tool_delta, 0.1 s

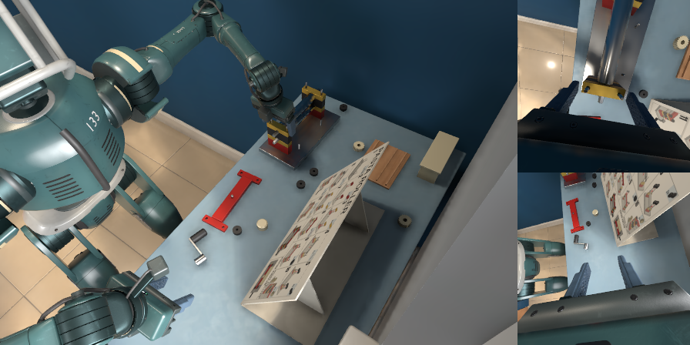R -196 672 251, 28 82 50, 83 5 -55, 50. L 0 827 793, 13 98 16, 78 -1 -62, 86. Base. Camera 950, -5 80 60, 100 7 0

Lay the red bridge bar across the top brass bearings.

R500500500 L482500480500497499489
